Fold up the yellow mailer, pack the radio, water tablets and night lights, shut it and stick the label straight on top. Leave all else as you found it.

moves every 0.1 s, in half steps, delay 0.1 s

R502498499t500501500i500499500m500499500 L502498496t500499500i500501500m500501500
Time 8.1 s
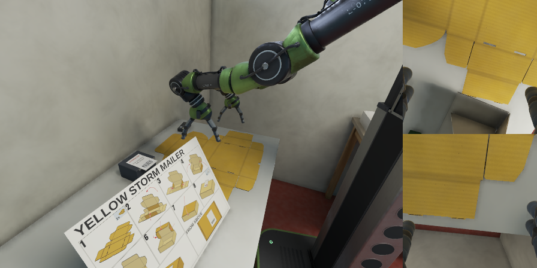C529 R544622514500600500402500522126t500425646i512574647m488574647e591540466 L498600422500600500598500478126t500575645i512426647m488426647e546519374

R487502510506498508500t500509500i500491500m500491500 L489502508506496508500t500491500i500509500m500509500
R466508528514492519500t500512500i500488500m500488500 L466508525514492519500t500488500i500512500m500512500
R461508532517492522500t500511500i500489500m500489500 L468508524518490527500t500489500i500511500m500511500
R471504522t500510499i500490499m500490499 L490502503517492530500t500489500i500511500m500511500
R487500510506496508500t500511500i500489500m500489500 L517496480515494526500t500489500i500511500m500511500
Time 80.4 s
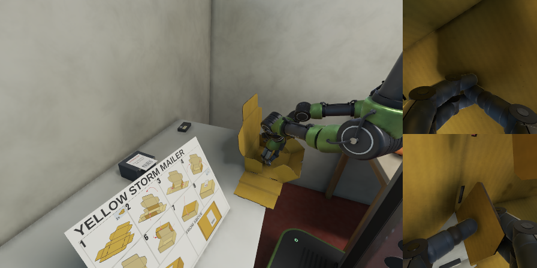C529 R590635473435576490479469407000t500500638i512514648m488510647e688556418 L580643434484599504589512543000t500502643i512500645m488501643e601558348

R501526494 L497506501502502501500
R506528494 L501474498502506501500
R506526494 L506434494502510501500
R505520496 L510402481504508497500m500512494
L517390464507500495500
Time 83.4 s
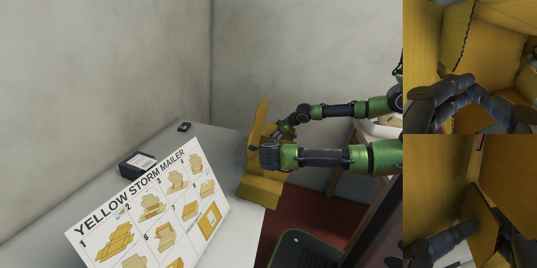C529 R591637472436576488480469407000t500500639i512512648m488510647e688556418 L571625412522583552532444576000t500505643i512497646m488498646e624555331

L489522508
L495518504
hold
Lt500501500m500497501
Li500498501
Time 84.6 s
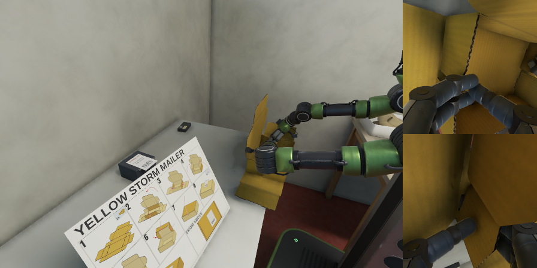C529 R591634471437577488479469407000t500498640i512515649m488512648e690556417 L569627413522582553532443576000t500507643i512501644m488499644e621556333

R568392491484506478500t500489502i500509499m500508499 L501510498
R585408489477510470500t500475505i500515499m500516499
R595422487473510465500t500469505i500520499m500522499 Lt500501500
R600440490472512463500t500475504i500517499m500519500
R603456494471512460500
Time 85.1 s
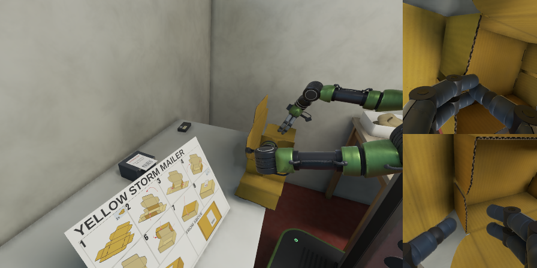C529 R606615469450585482468462413042t500471645i512531648m488530647e695553411 L569628413521582553532443575000t500508643i512501644m488500645e620556333

R606484502475514457500t500494500m500505500
R605510511476514456500t500497500 Li500494503
R603532519478512456500
R597540522481512458500
R568532516488508471500i500499500
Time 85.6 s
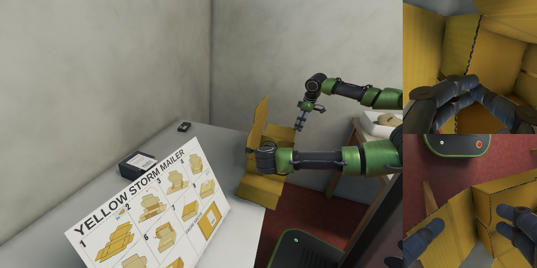C529 R628614470473592470450461423060t500461646i512539647m488538647e690553407 L569628413521582553532443575000t500508643i512501643m488500645e620556333

R538520509493504483500 Li500493503
hold
hold
Lt500501500
hold
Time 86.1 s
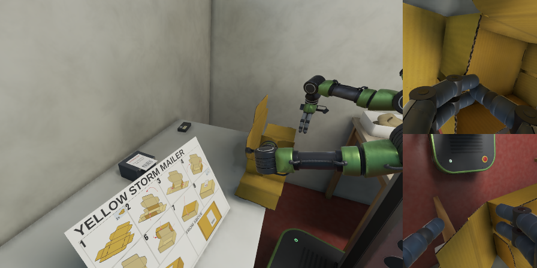C529 R635617471482593467444463426060t500461646i512538647m488538647e687554408 L569628413521582553532443575000t500509643i512502643m488500645e620556333

hold
Lm500496501
R499500502
Li500492503
R499500502 Lm500496502
hold
Lm500497502
hold
Lt500501500
R503516504499500497500
R506544510498498495500
R508570518497498494500
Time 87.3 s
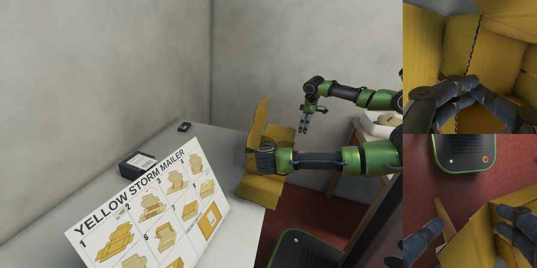C529 R635618472482593467443463426060t500461646i512538647m488538647e687554408 L569628413521582553532443575000t500510643i512502643m488501644e620556333

R508584523496498498500
R494574528499498506500
R468548535503498515500
R443524540504498518500
R426508545
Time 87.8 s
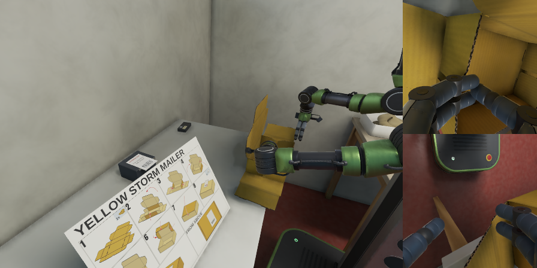C529 R634632477480592465446460426060t500461646i512538647m488538647e682556413 L569628413521582553532443575000t500510643i512502643m488501644e620556333

R427482531497498510500 Lm500497501
R440444507486496513500
R453416477478492516500
R456402454478490516500
R452406436482488513500 Lm500497502
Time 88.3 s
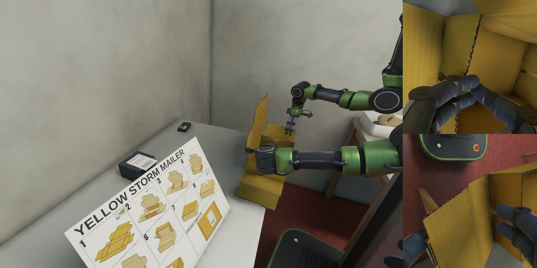C529 R621624480473587459452451427060t500461646i512538647m488538647e677558420 L569628413521582553532443576000t500510643i512502643m488501644e620556333

R446412423486486509500
R440424416490488506500
R436440407
R435458409
R440478421
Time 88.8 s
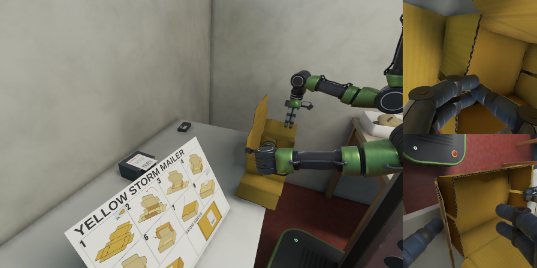C529 R609608464472583451460444428061t500460646i512538647m488538647e681557420 L569628413521582553532443575000t500510643i512502643m488501645e620556333

R446496435 Lm500498501
R449512446
R453528452
R455542458
R471538487t500503500
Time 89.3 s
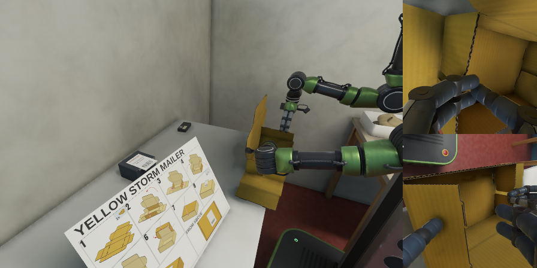C529 R599609451473582450460443428062t500459646i512538647m488538647e682557423 L569628413521582553532443575000t500510643i512502643m488501644e620556333

R494518533503500499500
R517498575505500498500
R530488602506500497500
R534488611509500496500
R533492617510500494500
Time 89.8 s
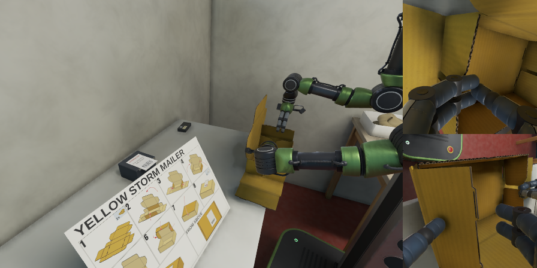C529 R599611461473584452459445427059t500462646i512538647m488538647e678558425 L569628413521582553532443575000t500510643i512502643m488502644e620556333

R531496616510500494500
R530496618511500492500t500499500
R530498618513500493500
R533504617513500493500
R536508616513500493500
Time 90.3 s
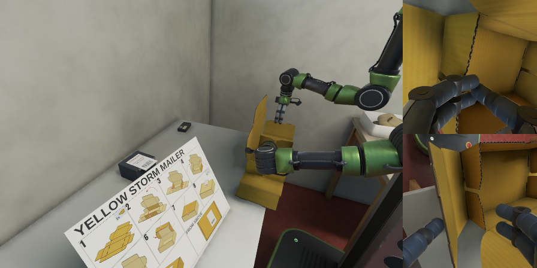C529 R605610485477588458457452423060t500461646i512538647m488538647e670558431 L569628413521582553532443575000t500510643i512502643m488502644e620556333

R536510616513500493500
R531508596510500494500
R520504560
hold
hold
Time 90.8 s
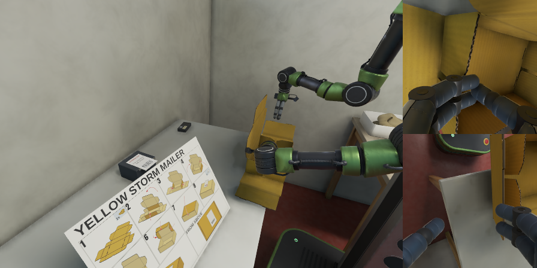C529 R611612504480591463456458421060t500461646i512538647m488538647e664558440 L569628413521582553532443576000t500510643i512502643m488502644e620556333

R500498500503500499500
hold
R498504499
R496528500503500499500
R492556502504498497500
